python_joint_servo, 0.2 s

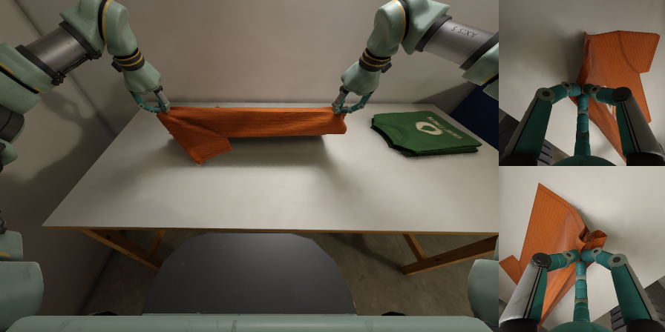R joints 111 43 -98 80 -118 105 4, 613 -299 1013, 26 0 -96, -96 1 -26, 3, tips 0 -11 144, 8 3 143, -9 3 143. L joints 102 42 -82 80 -132 117 -1, 617 290 1013, 26 0 -96, 96 -1 26, 3, tips 0 11 144, 8 -4 143, -9 -3 143. Torso joints 269. Base. Head 0 48. Camera 105 0 1303, 67 0 -75, 0 -100 0
right.servo_j([1.935, 0.748, -1.703, 1.404, -2.066, 1.829, 0.078])
right.gripper.move(0.003)
right.move_thumb(0.000, -0.011, 0.144)
right.move_index(0.008, 0.003, 0.143)
right.move_middle(-0.009, 0.003, 0.143)
left.servo_j([1.783, 0.725, -1.438, 1.391, -2.311, 2.034, -0.024])
left.gripper.move(0.003)
left.move_thumb(0.000, 0.011, 0.144)
left.move_index(0.008, -0.004, 0.143)
left.move_middle(-0.009, -0.003, 0.143)
torso.move(0.269)
base.move(0.000, 0.000, 0.000)
head.move(0.001, 0.836)

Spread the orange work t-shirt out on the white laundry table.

right.servo_j([1.962, 0.722, -1.699, 1.345, -2.066, 1.831, 0.044])
right.gripper.move(0.009)
right.move_thumb(0.000, 0.006, 0.134)
right.move_index(-0.014, -0.008, 0.127)
right.move_middle(0.014, -0.008, 0.127)
left.servo_j([1.819, 0.698, -1.440, 1.332, -2.314, 2.030, -0.055])
left.gripper.move(0.008)
left.move_thumb(0.000, -0.006, 0.134)
left.move_index(-0.014, 0.008, 0.127)
left.move_middle(0.012, 0.007, 0.128)
head.move(-0.001, 0.836)
